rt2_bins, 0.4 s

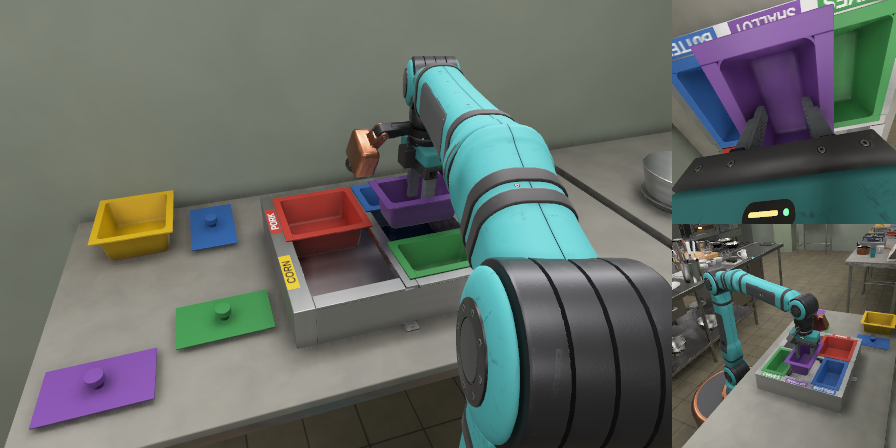R 592 -188 137, 0 0 -100, -100 3 0, 49. Camera -59 189 585, 79 -25 -57, -31 -95 -1

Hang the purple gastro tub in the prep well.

0 128 128 100 128 128 128 116
